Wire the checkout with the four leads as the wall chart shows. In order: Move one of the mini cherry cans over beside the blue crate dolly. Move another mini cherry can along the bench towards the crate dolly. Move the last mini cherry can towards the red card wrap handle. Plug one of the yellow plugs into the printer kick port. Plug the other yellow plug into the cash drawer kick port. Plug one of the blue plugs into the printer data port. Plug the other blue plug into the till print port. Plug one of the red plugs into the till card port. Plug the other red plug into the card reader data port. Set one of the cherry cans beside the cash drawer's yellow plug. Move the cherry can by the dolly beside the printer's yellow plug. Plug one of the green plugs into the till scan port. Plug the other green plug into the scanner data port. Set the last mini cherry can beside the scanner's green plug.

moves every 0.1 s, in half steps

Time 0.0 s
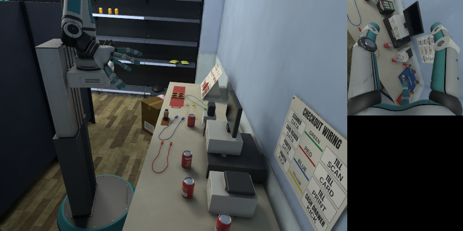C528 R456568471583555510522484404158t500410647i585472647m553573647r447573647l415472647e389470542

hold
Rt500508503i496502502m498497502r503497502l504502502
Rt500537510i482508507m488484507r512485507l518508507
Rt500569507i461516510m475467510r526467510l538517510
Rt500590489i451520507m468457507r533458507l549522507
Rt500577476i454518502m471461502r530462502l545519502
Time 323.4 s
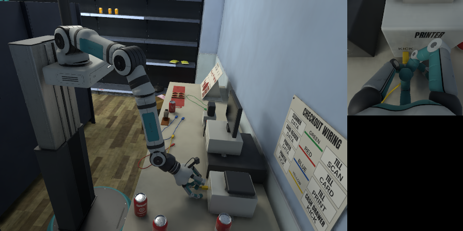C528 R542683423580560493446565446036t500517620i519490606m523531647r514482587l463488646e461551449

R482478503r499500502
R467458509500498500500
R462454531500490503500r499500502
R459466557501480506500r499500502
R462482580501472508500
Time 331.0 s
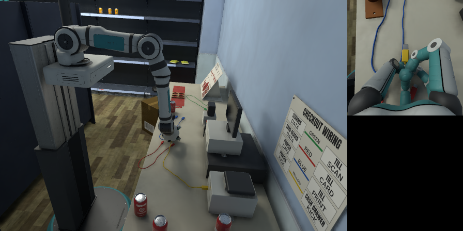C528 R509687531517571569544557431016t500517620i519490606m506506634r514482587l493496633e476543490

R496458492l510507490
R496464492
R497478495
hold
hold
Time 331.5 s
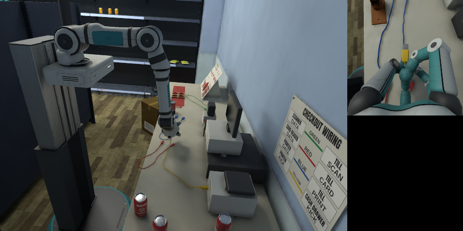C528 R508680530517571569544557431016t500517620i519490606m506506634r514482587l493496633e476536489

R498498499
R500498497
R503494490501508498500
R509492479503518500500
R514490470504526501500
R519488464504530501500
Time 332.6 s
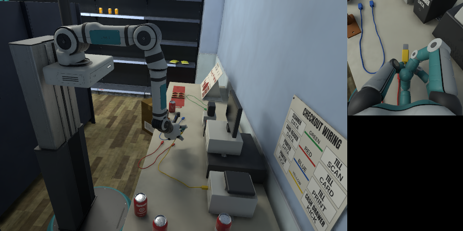C528 R518675515545566560513561422016t500517620i519490606m506506634r514482587l493496633e474533481

R521488455501532498500
R521490453501532498500
R521494450500532500500
R519496446500532503500
R517500442500534503500
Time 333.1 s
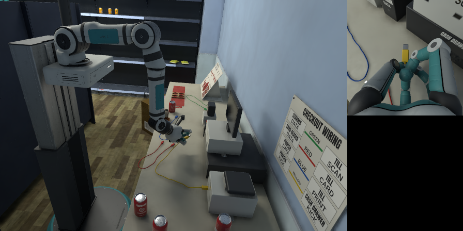C528 R525673502560566544489562422016t500517620i519490606m506506634r514482587l493496633e473531477

R515502437500534503500
R512506435502532504500
R510510431503532505500
R509514427503532505500
R506516427504532508500
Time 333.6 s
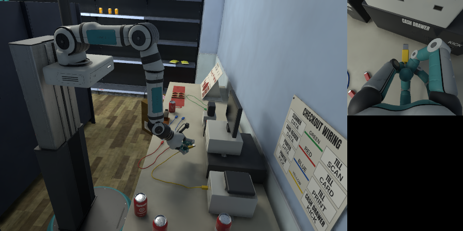C528 R529676483568568526463563431016t500517620i519490606m506506634r514482588l493496633e471532471

R506518427504532508500
R506518424503532505500
R506518427505532504500
R514520439505526504500
R524522455503518503500
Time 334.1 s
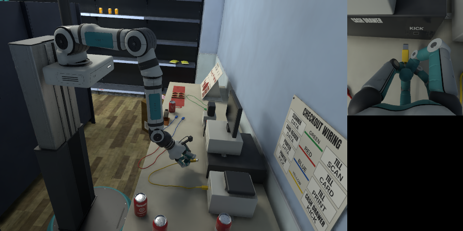C528 R531681465569571511444563446016t500517620i519490606m506506634r514482587l493496633e469537465

R529520475500510503500
R527516489
R517508498
hold
hold
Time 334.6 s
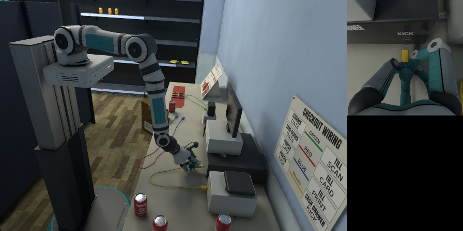C528 R537686460569572507440562450016t500517620i519490606m506506634r514482587l493496633e470542465

hold
hold
R507500498
R513500497501500498500
R508500499
hold
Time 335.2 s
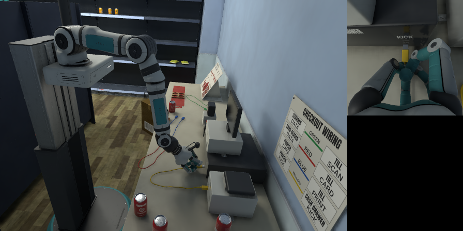C528 R539686460569572508440563451016t500517620i519490606m506506634r514482587l493496633e470543465

hold
hold
hold
R500494500499500507500
R500492500500502513500
R503492500501502511500
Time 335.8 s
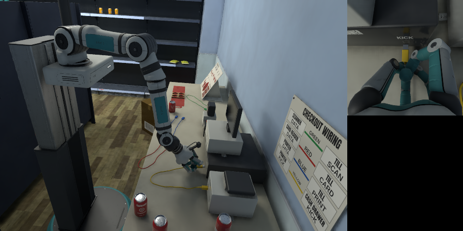C528 R539685460567574508438561451016t500517621i519490606m506506634r514482587l493496633e470541466

R504496501501500506500
R506498499
R504498498
R504498498
R506498499
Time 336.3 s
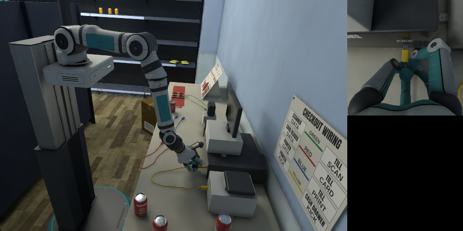C528 R541685459564577507435559451016t500517620i519490606m506506634r514482587l493496633e470540467

R506498499
R506496499
R506496499
hold
hold
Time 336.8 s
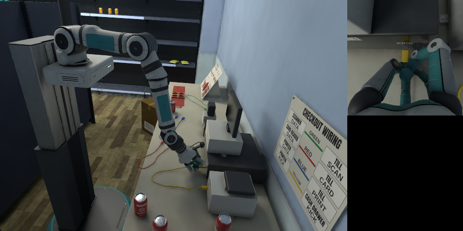C528 R542685460564577507435558451016t500517620i519490606m505507634r514482588l493497634e471541467

R503492500
R503488500
R501486498
R501488498
R506490499
